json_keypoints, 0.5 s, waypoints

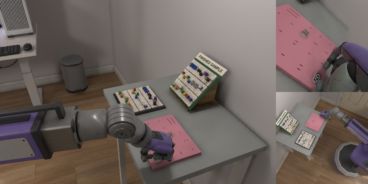R 681 60 829, 0 0 -100, 95 30 0, 11, tips 18 27 103, 18 69 105, 6 36 86, -8 32 78, -18 33 70. Camera 597 -387 1379, 5 83 -56, 100 -7 -1
{"arm": {"points": [681.3, 59.5, 948.9, 666.8, 55.1, 828.9, 696.1, 64.3, 828.9], "thumb": [17.8, 26.6, 103.5], "index": [17.6, 68.8, 105.4], "middle": [6.4, 35.9, 86.2], "ring": [-8.4, 31.6, 78.2], "little": [-17.9, 32.5, 70.3]}}

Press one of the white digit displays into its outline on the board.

{"arm": {"points": [681.8, 60.0, 941.1, 667.4, 55.3, 821.1, 696.6, 64.3, 821.1], "thumb": [17.8, 26.6, 104.1], "index": [17.6, 68.6, 105.3], "middle": [6.3, 36.0, 86.5], "ring": [-8.4, 31.4, 77.6], "little": [-18.2, 32.4, 70.1]}}
